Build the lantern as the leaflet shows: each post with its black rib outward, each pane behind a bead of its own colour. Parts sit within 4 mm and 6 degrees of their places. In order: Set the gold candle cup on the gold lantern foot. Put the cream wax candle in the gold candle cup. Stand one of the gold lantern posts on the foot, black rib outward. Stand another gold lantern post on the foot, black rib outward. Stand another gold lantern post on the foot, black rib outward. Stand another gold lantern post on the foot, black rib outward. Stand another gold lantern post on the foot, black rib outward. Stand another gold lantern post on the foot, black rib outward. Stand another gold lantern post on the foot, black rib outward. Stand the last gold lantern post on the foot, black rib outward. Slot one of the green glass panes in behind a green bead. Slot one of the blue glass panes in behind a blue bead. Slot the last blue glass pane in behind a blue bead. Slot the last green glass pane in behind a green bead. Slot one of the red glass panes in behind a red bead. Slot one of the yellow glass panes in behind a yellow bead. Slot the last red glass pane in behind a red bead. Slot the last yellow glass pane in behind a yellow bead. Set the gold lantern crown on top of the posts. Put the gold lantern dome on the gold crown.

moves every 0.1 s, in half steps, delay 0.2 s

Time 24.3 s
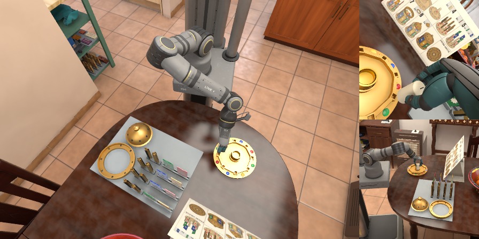C560 R547698325499600500471500404023t513519604i518555606m504555605e488617374

R552538491
R522534495
hold
R502508500
hold
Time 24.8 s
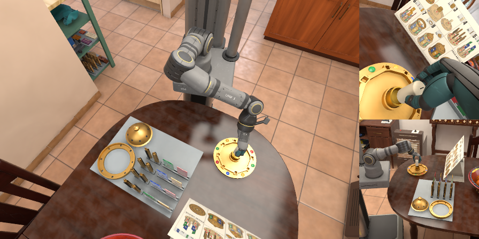C560 R561703323500600500471500404023t513519604i517555606m504555605e498623368

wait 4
R496498500
hold
hold
hold
Rt500514497
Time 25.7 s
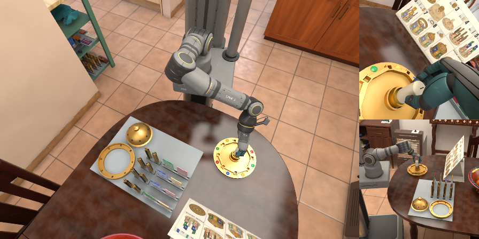C560 R561703323500600499471499404023t513519604i517555606m504555605e498623368

hold
hold
R498500498
R498504496
R498506496
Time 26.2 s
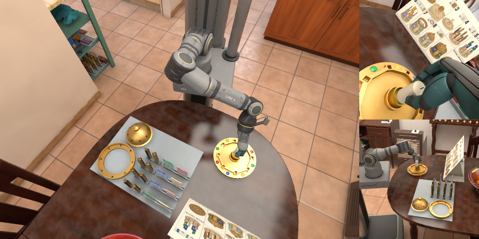C560 R561703323500600499471499404023t512519604i517555606m504555605e498623368

R500508498
R500508498
R500510500
R498514500
R498518500
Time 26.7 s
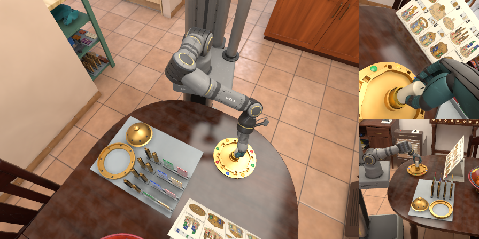C560 R561705322500600499471499404023t512519604i517555606m504555605e498623367

R498520500
R498520500
R498516502
hold
hold
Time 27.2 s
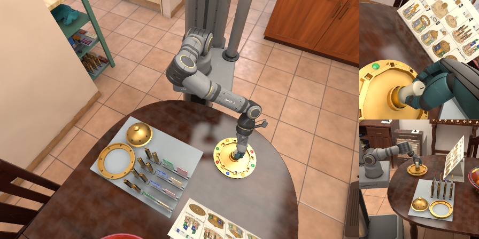C560 R561709322500600499471500404023t512519604i517555606m504555605e499625366

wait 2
R498496500
R498494500
R498492500
R500492500
hold
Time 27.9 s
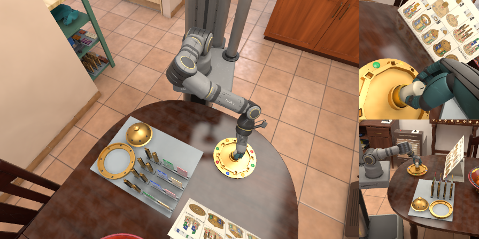C560 R561709322500600499471499404023t512519604i517555606m504555605e499625366

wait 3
R498500500
R496500500
R496500498
R496500498
hold
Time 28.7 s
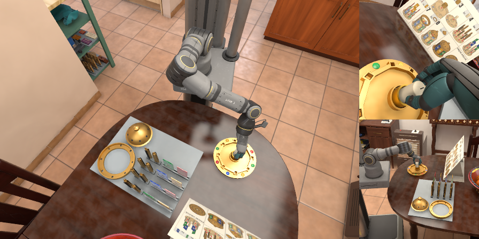C560 R561709322500600499471499404023t512519604i517555606m504555605e499625366

hold
hold
R498500500i500491497m500496499
R500502502
R500504502
R500504502
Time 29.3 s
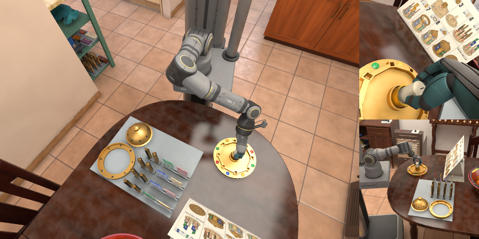C560 R561709322500600499471499404023t512519604i518554606m503555605e499625366

R500504500t501510498i500494498m500497499
hold
hold
hold
Rt501508499i499495499
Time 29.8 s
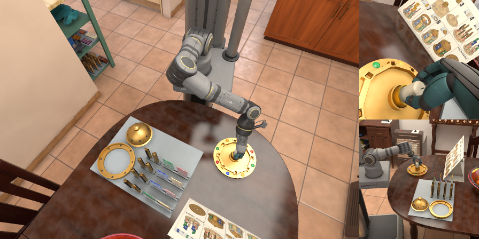C560 R561710322500600499471499404023t512519604i519555605m503555606e499625366

Rt500503500i500498500m500499500
Rt500499500i500501500m500501500
Rt500499500i500501500m500502500
Rt500498500i500502500m500502500
Rt500498500i500502500m500503500
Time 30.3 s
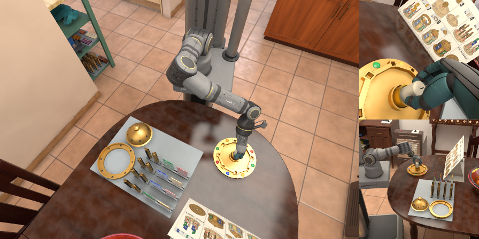C560 R561710322500600499471499404026t512517605i519556606m503557606e499625366

Rt500495500i500507500m500507500
Rt500493500i500510500m500510500
Rt501495500i499509500
Rt501498500
hold
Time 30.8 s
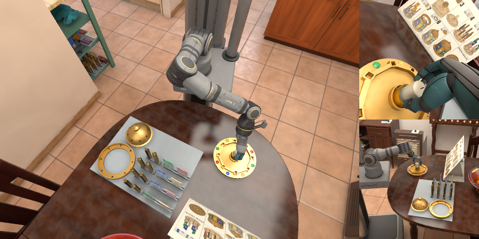C560 R561710322500600499471499404042t512511605i519566606m503566606e499625366

hold
R498496500
R498480500
R498462500e492484508
R498448500e491478511
R498446500e493480510
R500460500
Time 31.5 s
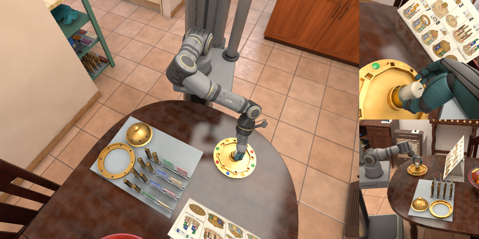C560 R561707322500600499471499404044t513511605i518568606m503568606e498624367

hold
hold
hold
R498498500
hold
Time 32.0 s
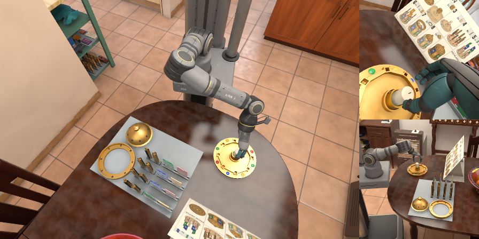C560 R561701322500600499471499404044t513511605i518568606m503568606e497621368

Rm500500499
Rt500498500i499503500m500496498
Rt500491501i498510501m501482489
Rt500484500i496517500m501472474
Rt500482499i496517498m502475466
Rt500487497i497511497m501487472
Rt500493498
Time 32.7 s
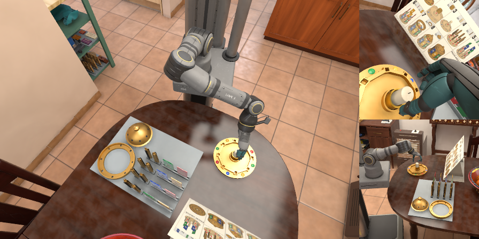C560 R561701322500600499471499404053t513496605i514584606m504540581e497621368

Rm500498494
Rm500500495
hold
R496496500t500503501i500497500
R486486499t500509501i500492500
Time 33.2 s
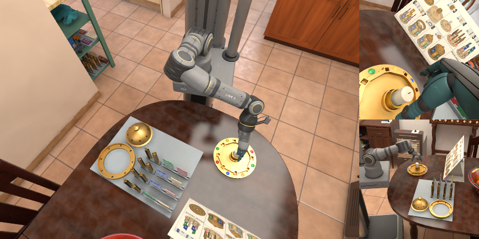C560 R561701322500600499471499404059t513489603i513586605m505537563e497621368

R468474500t500511501i500489500
R438468498496502502500t500512500
R408470497490504505500t500511500i500492499
R384474497482508507500t500512500i500489500e431464556
R370478497476510507500t500513500i500488500e428464564
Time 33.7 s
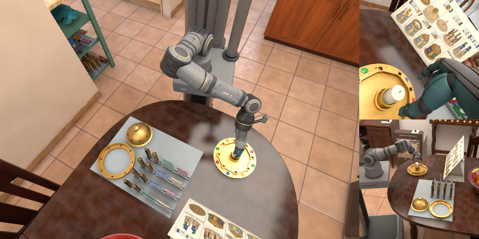C560 R554697322499600498471498404038t513504604i513572605m505537562e492617372

R362478498476512509500t500511500i500489500e428468570
R358478496478512509500t500509500i500495500
R356478496482512507500t500500499i500496500
R355478494488512505500t501512497i502484496m500500498
R355478494496512502500t500503500i500498500m500499500
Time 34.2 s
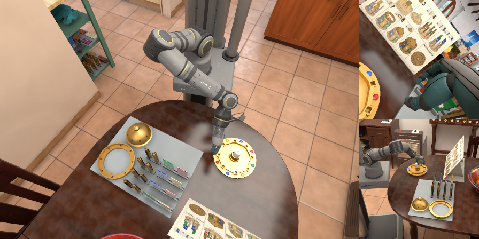C560 R528692321494598484465482408017t513518604i513559605m505537562e478611386

R355476494504512500500t500509499i500492498m500500499
R355476492510512497500t499498501i498507501m500500501
R355476492516512493500i499505501e473480582
R355476490522512491500e478486569
R355476490523512489500e481494557
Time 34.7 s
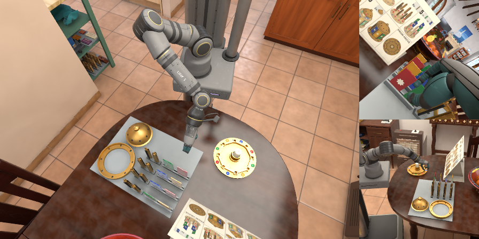C560 R500688319493599486458484411010t513523604i513555605m505537562e470605403

R363478490521510489500
R377480491517506489500
R401490494
R428502496
R456506499
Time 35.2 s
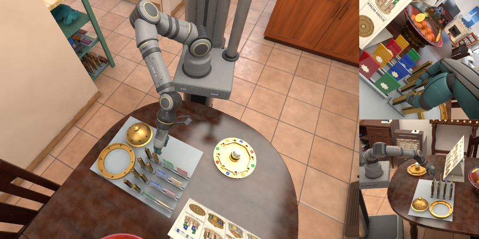C560 R475684318500600500452499412013t512521604i513557605m505537562e467605412

hold
R492502498
hold
hold
hold
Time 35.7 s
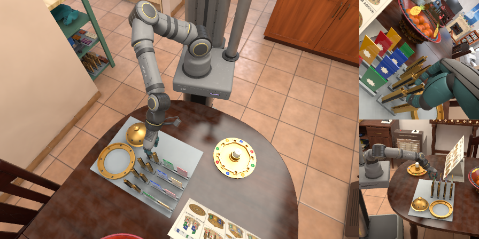C560 R469685318500600500452500412013t512521604i513557605m505537562e466606413

hold
hold
R502500498
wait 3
R500500500
hold
hold
R500500500e508490496
Re527470488
Re547452481
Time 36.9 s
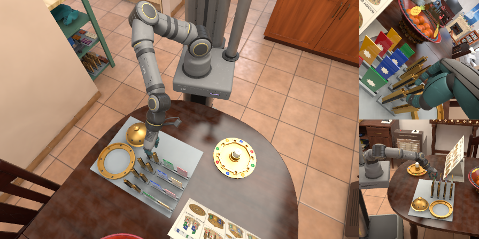C560 R470685318500600500452500412013t512521604i513557605m505537562e466606412

R500500500e561442476
Re565442474
Re557454477
hold
hold
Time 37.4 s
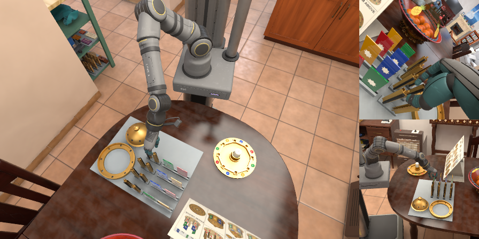C560 R470686318500600500452500412013t512521604i513557605m505537562e474598409

R498498500
hold
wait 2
R498512498
R496526498
R496548498
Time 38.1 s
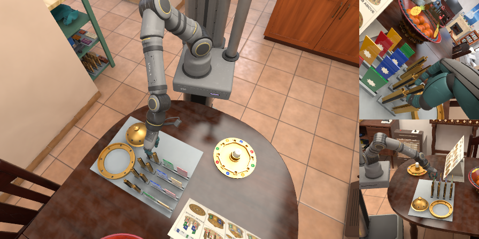C560 R470685318500600500452500412013t512521604i513557605m505537562e478595407

R498564498500502500500
R498568498
R500560500
R500540500
R500522500
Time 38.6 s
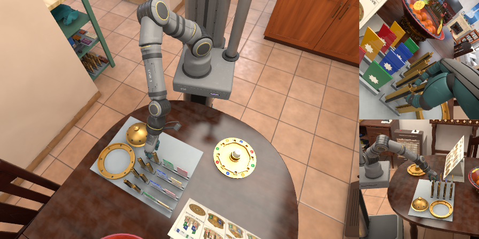C560 R469695318500600500451500413013t512521604i513557605m505537562e475600403

hold
hold
R500500500
hold
Rt500503500i500497500
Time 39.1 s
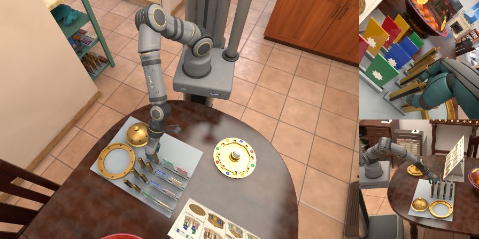C560 R469699318500600500451500413013t512521604i513557605m505537562e474602402

Rt500505500i500495500
Ri500495500
Rt500504500i500494500
Rt500503500i500494500
Rt500503500i501494500
Rt500501500i500497499
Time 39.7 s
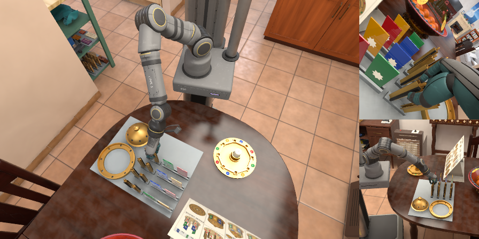C560 R469699318500600500451500413004t513526604i513550606m505537562e474602402

Rt501505498i501494497m500500498
R500498500t501506498m500500497
R500486500t501508498i501493498
R500470500m500500497
R500448500
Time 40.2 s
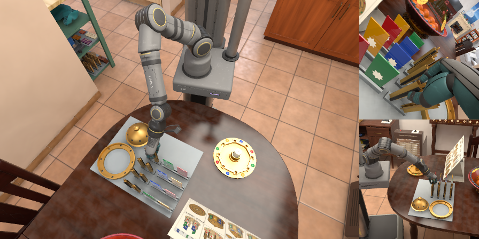C560 R469699318500600500451500413003t513527604i513549605m505537560e474601402

R500428500m500500497e524464529
R500402500e528458538
R500382500m500500497e531456548
R500364498502504500500e533456550
R510362499504508498500e533462544
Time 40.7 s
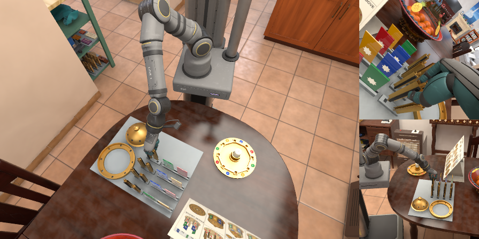C560 R469685318500600500451500413003t513527604i513549606m505537556e479594407

R542382500510518493500
R580414501513528489500
R614452501517536487500
R632480500517542487500
R638496502515544487500e543494451
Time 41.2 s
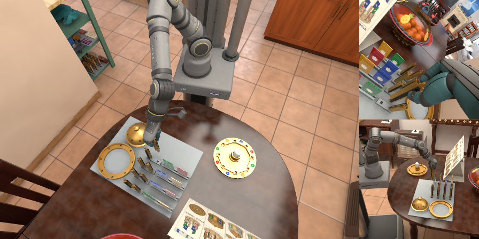C560 R478664318504600505440507420003t513527604i513549606m505537555e487587411

R642502504513546487500e537502446
R643504506511548487500e535508444
R647506506509548489500e537512440
R647506506506548494500e542516435
R649508506502548498500e548520431
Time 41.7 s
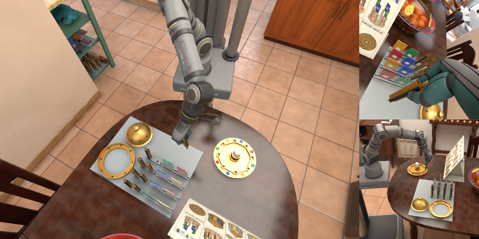C560 R503664319514598511422518440003t513527604i513549606m505537555e494587404

R649506506500548502500e556524427
R649506506498548504500e566530422
R649506506496548508500e576540420
R649508508497548512500e590550419
R647510508497548516500e604562420
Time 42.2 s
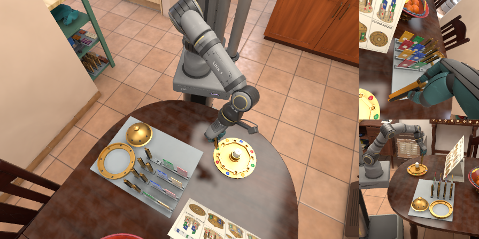C560 R535665319517598506406518471003t513527604i513549606m505537555e506592387

R647512508497546520500e620574427
R643524506497544522500e639584438
R639538506499540522500e656592459
R631560507499532518500e657596479
R617580507499522512500e644600494
